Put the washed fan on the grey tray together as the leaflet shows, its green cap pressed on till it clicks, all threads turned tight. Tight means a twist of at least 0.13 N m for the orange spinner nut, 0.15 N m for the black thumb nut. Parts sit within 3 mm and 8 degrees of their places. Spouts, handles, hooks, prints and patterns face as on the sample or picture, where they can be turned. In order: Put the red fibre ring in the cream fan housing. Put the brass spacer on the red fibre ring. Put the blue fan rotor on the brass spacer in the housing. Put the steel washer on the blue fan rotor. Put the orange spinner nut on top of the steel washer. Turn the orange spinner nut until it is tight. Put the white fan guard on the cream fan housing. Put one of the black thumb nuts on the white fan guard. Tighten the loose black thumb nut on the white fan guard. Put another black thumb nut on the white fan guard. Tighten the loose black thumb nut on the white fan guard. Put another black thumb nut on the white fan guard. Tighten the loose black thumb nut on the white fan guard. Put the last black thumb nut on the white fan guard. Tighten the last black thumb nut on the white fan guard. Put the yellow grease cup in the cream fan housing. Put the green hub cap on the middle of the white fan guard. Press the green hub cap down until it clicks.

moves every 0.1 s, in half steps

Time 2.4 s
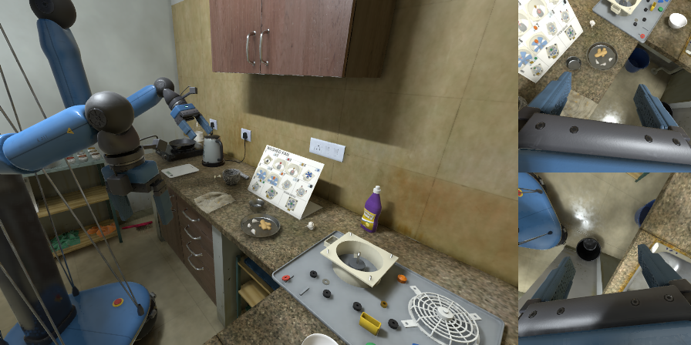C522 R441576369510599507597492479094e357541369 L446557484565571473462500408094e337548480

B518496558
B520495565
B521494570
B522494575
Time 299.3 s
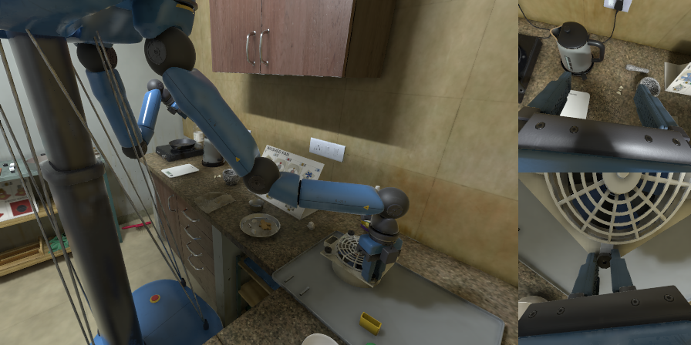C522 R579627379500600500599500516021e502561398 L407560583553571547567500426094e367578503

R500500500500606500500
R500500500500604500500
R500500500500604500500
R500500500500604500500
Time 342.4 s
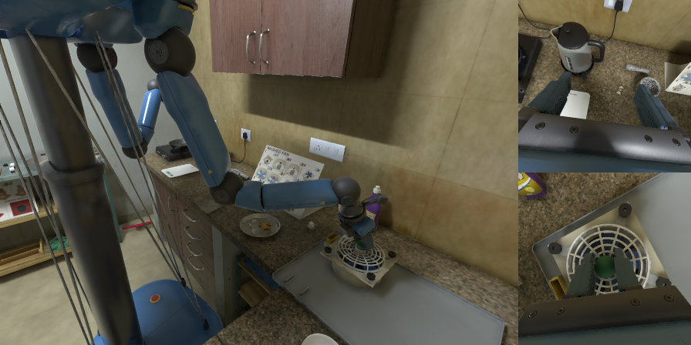C522 R584619404546587519539500408031e478575406 L407560583553571547567500426094e367578503

R500492500
R498486499
R498486499
R498488499
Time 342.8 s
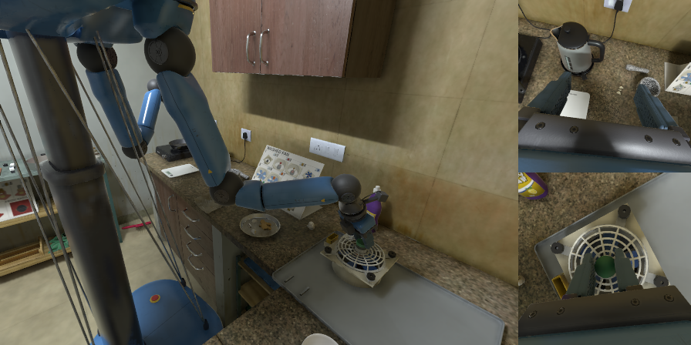C522 R583617404546587519539500408031e478575406 L407560583553571547567500426094e367578503

R500494500
R500504500
R500510500
R500510500
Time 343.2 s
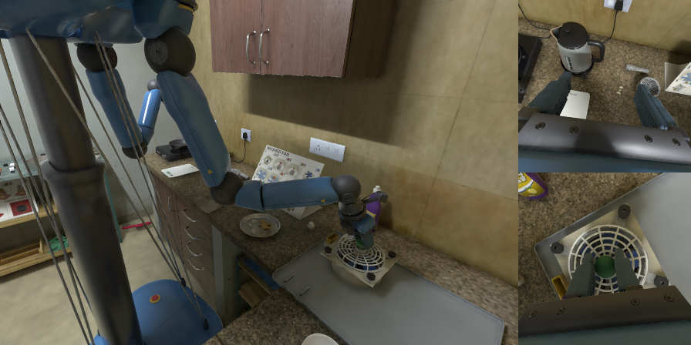C522 R583618404546587519539500408031e478575406 L407560583553571547567500426094e367578503

R500510500
R500508500
hold
R498506499
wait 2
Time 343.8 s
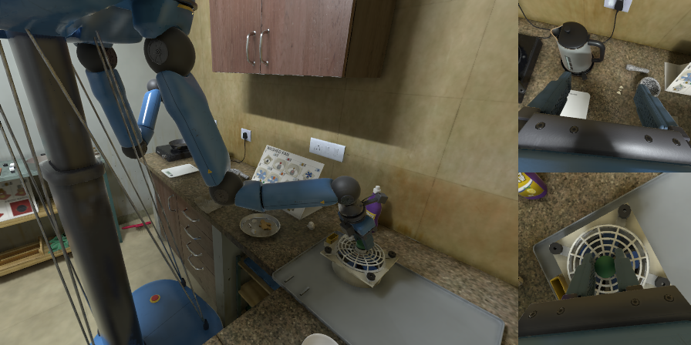C522 R584618404546586520539500408031e478575406 L407560584553571547567500426094e367578503

R498500499
R498496499
R500496500
hold
R502500501
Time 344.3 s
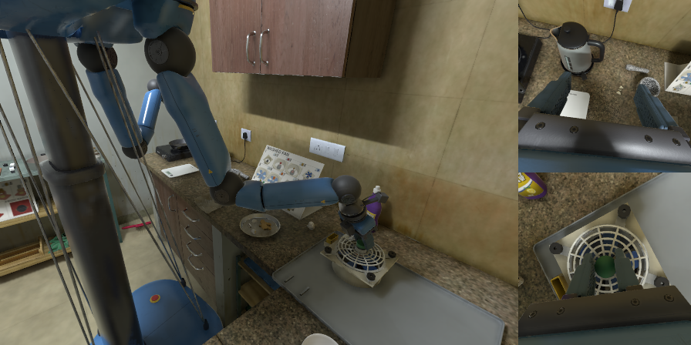C522 R584618404546587519539500408031e478575406 L407560583553571547567500426094e367578503

R500502500
R500504500
R500506500
R500508500
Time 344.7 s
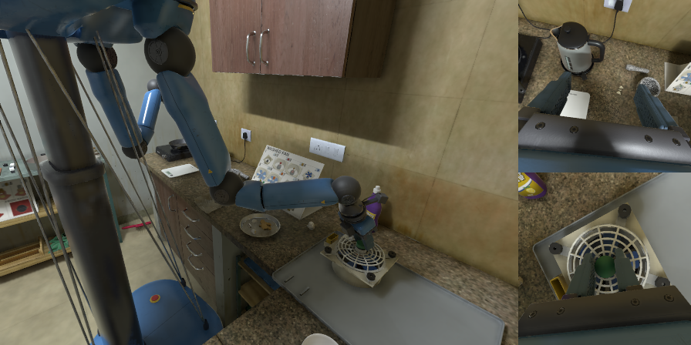C522 R584619404546587519539500408031e478575406 L407560583553571547567500426094e367578503

hold
R500502500
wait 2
R500502500500500500510
R500500500
hold
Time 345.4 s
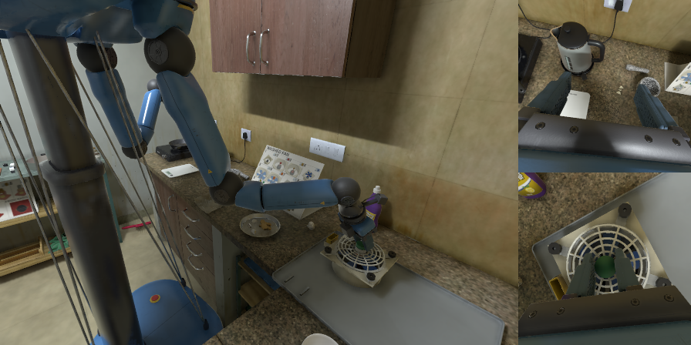C522 R584619404546587520539500408031e478575406 L407560583553571547567500426094e367578503

R500498500
R500488500
R500476500
R498472499499500504500
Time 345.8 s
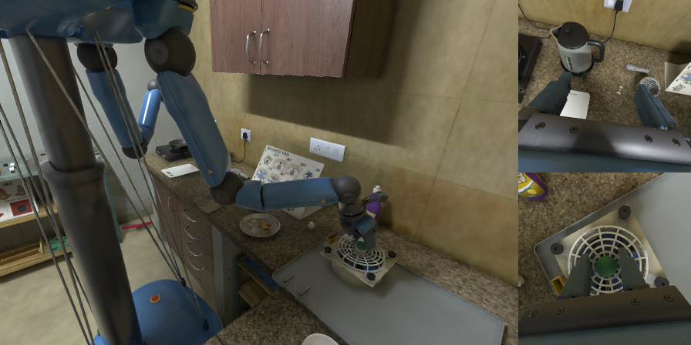C522 R584617404546587520539500408041e478575406 L407560583553571547567500426094e367578503

R498476499496500509500
R497488498490500520500
R495500496487500530500
R494504498486500535500
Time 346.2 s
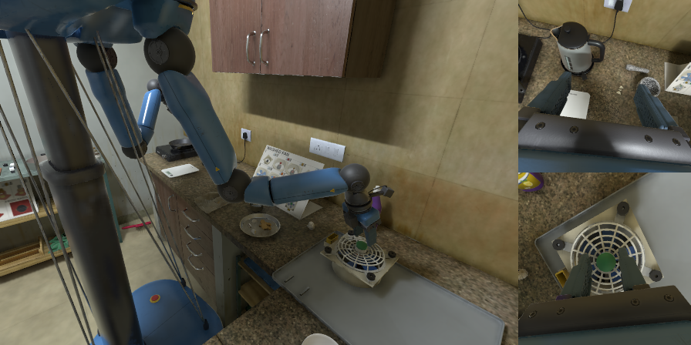C522 R583614403533593514539500408041e485572406 L407560583553570547567500426094e367578503

R494504498486500535500
R494502498485500534500
R492502497486500532500
R494502498489500524500
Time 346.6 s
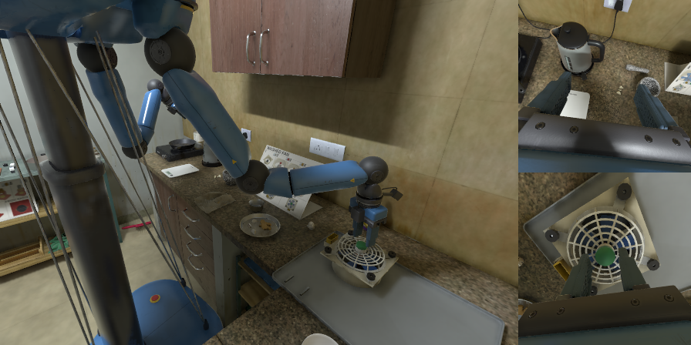C522 R581615403508600503539500408041e497566407 L407560583553571547567500426094e367578503

R496500499492500517500
R498500499496500509500
hold
hold
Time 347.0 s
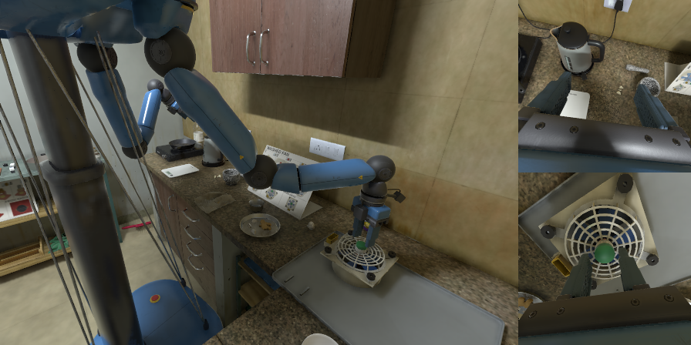C522 R581615403500600500539500408041e501563408 L407560583553571547567500426094e367578503

R498498499500500500460
hold
R500500500
hold
hold
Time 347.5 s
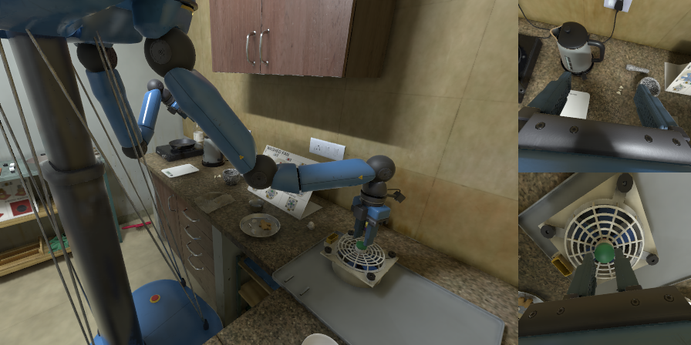C522 R581615403500600499539500408023e501563408 L407560583553571547567500426094e367578503

hold
hold
hold
R500500500
R500506500
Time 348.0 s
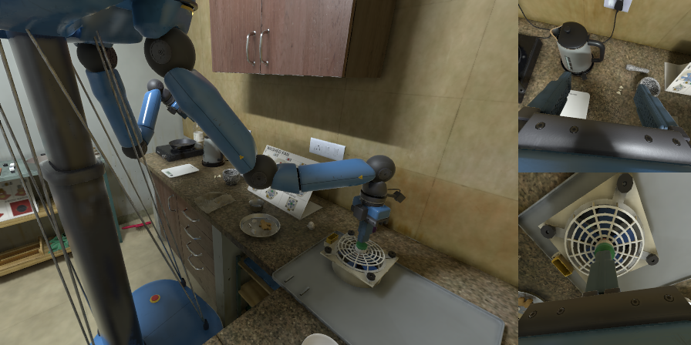C522 R581615403500600500540500408000e501563408 L407560583553571547567500426094e367578503

R500512500
R500514500
R498514499
hold
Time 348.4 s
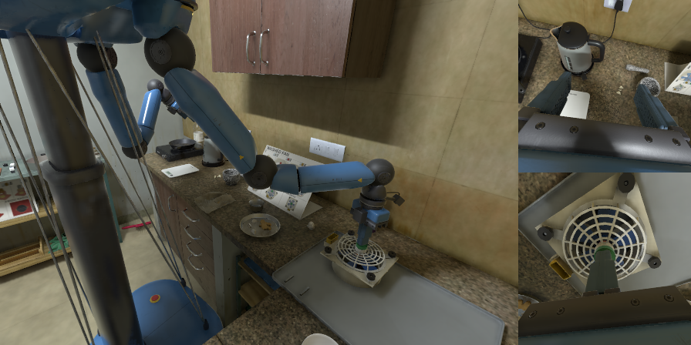C522 R581618403500600500540500408000e501563408 L407560583553571547567500426094e367578503

hold
hold
R500512500
R500520500
R500528500
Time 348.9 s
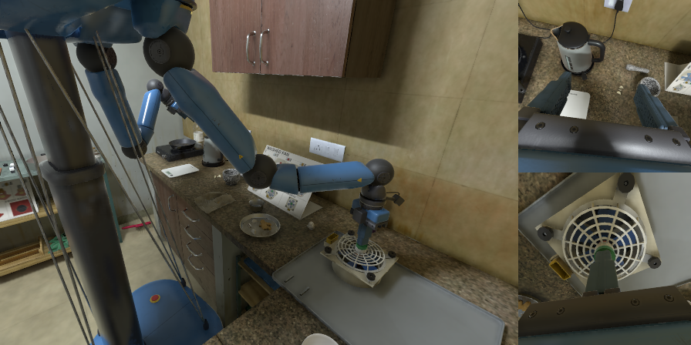C522 R581618403500600500539499408000e501563408 L407560584553570547567500426094e367578503

R498534499
R498540499
R498546499
R498550499
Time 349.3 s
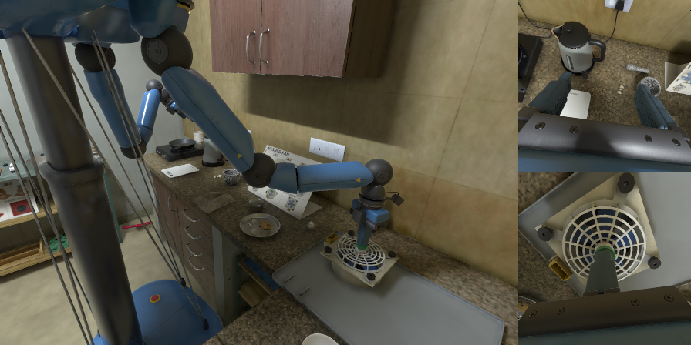C522 R581618403501600499540499408000e502562408 L406561584553570547567499426094e367578502

R498552499
hold
hold
R498544499
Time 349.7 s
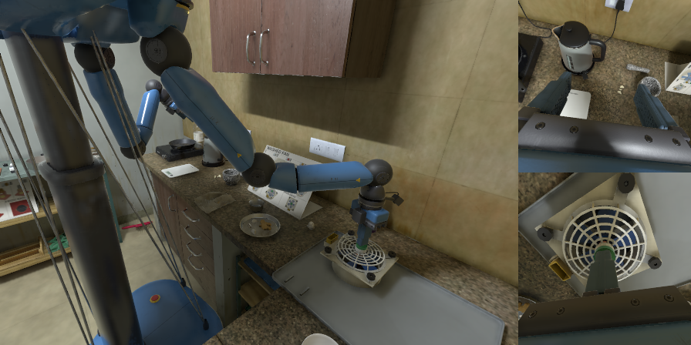C522 R581618403502600499539499408000e502562408 L406561584553570547567499426094e367578502

R498536499
R498526499
R498516499
R498506499
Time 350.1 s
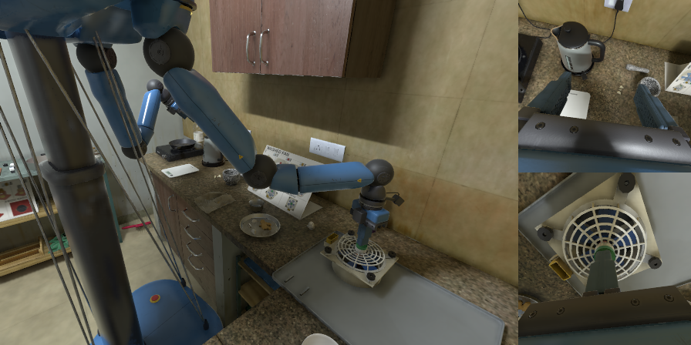C522 R581618403500600500540500408000e502563408 L407561584553570547567500426094e367578503

R498496499
hold
R500496500500500500540
hold
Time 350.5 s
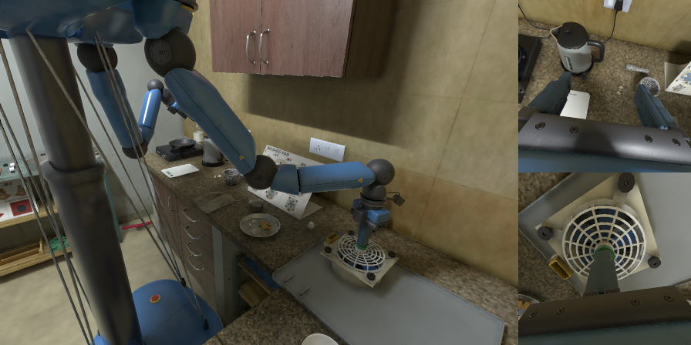C522 R581618403500600500539500408000e501563408 L407560583553571547567500426094e367578503

hold
hold
hold
hold
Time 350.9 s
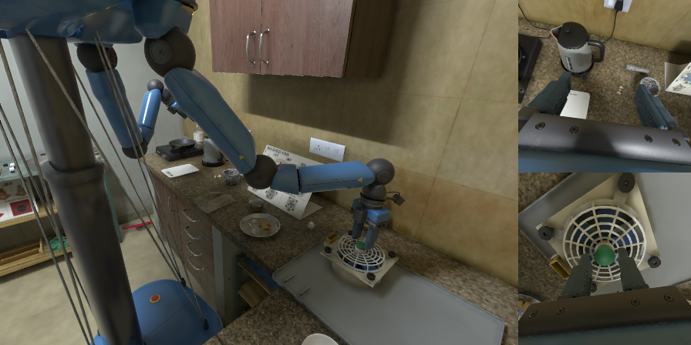C522 R581618403500600500540500408040e501563408 L407560583553571547567500426094e367578503

hold
R498504499
R498512499
R500516500
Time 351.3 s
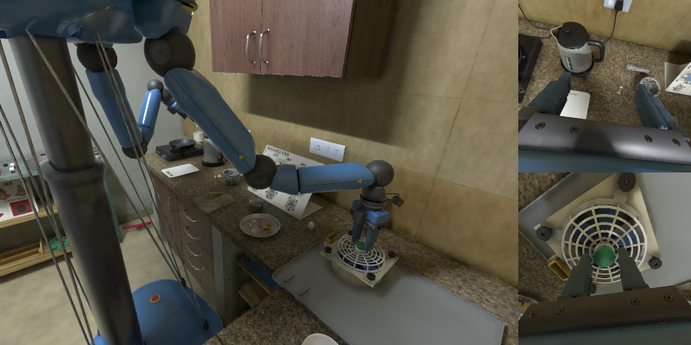C522 R581619403500600500540500408040e501563408 L407560583553571547567500426094e367578503

R500514500
hold
R500502500
R500500500500500500485
hold
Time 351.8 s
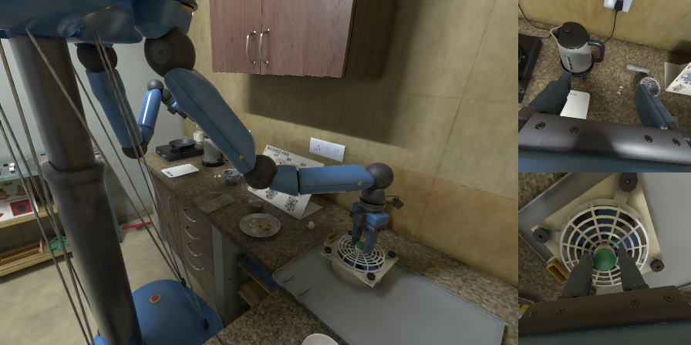C522 R581621403500600500540500408040e501563408 L407560583553571547567500426094e367578503

hold
hold
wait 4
R500498500
R500496500
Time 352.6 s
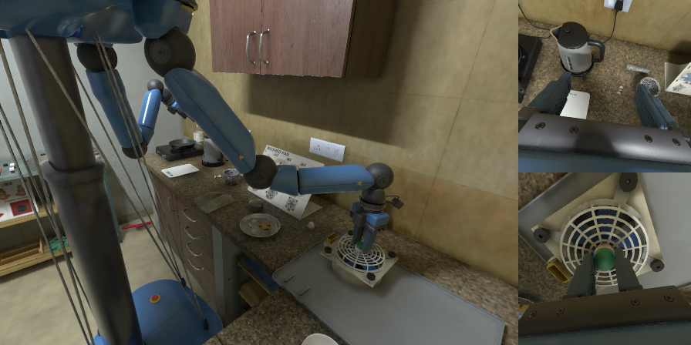C522 R581621403500600500539500408032e501563408 L407560583553571547567500426094e367578503

R500494500
hold
hold
R500498500501500498513
R500500500
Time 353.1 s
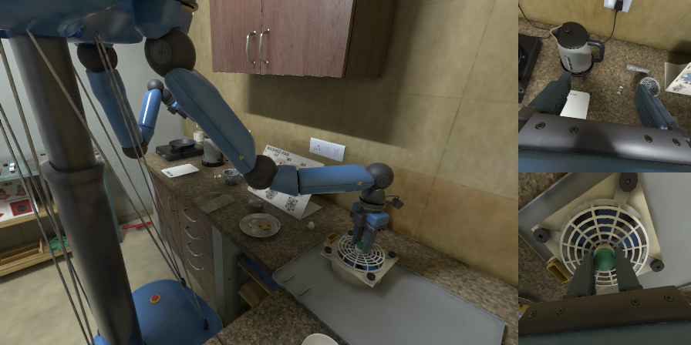C522 R581621403500600500540500408032e501563408 L408560583553571547567500426094e367578503

hold
R500498500
R500484500
R497468498500500500540
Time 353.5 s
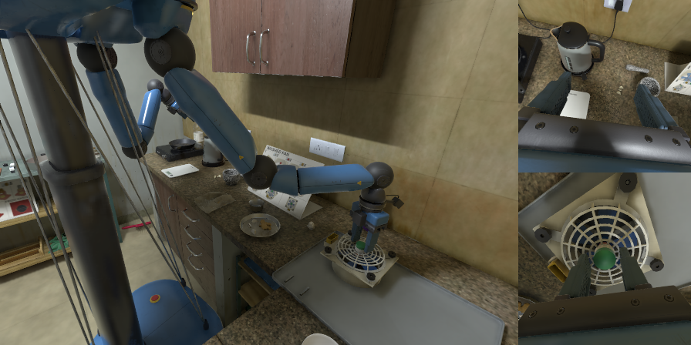C522 R581619403500600500540500408045e501563408 L407560583553571547567500426094e367578503

R484456495500500497540
R467454490499500494536
R442458481497500490500
R419466474497500488500
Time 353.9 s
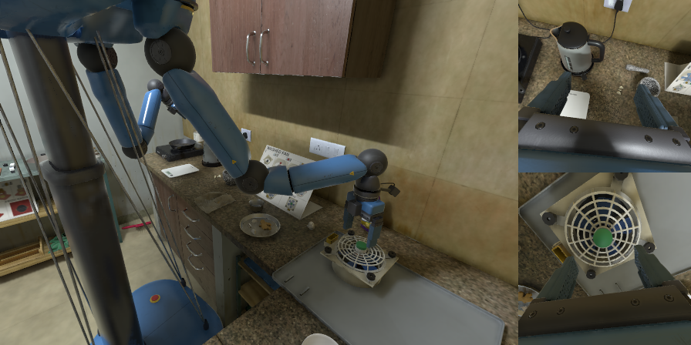C522 R574609400505600499539497408085e493568407 L408560583553571547567500426094e367578503

R410472472498500486500
R413474472498500486500
R433480479498500489500
R460488487498500493500
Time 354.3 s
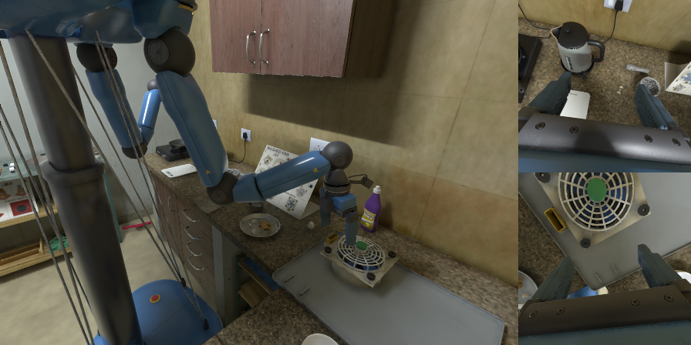C522 R557604395516599498539492408094e474577407 L407560583553570547567500426094e367578503

R482494494
R494500498500500500500
hold
R500500500
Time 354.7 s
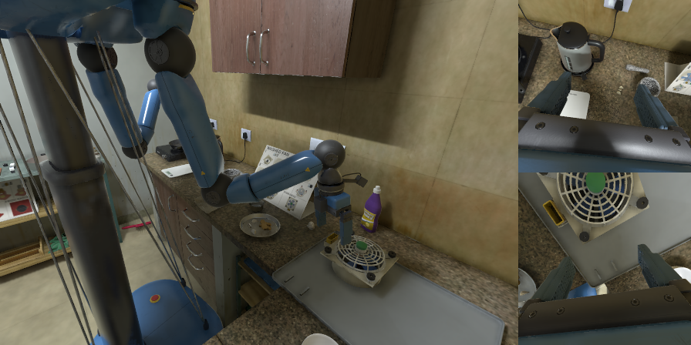C522 R554603394517598497539491408094e472578407 L408560583553571547567500426094e367578503

hold
hold
hold
hold
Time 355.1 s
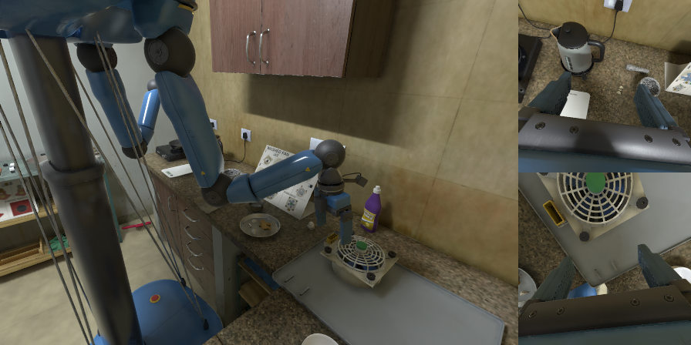C522 R554603394517598497539491408094e472578407 L407560583553571547567500426094e367578503

hold
hold
hold
hold
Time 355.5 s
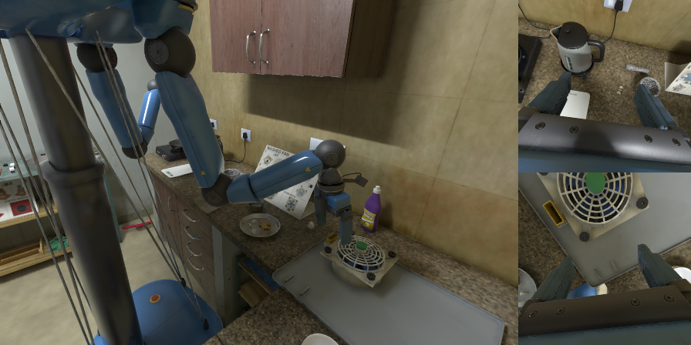C522 R554603394517598497539491408094e472578407 L407560583553571547567500426094e367578503

hold
hold
hold
hold
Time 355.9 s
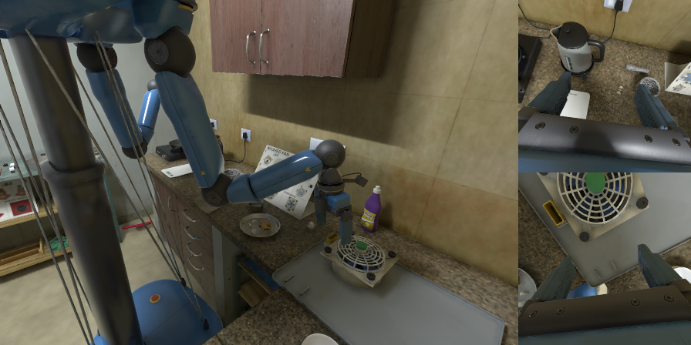C522 R554603394517598497539491408094e472578407 L407560583553571547567500426094e367578503

done
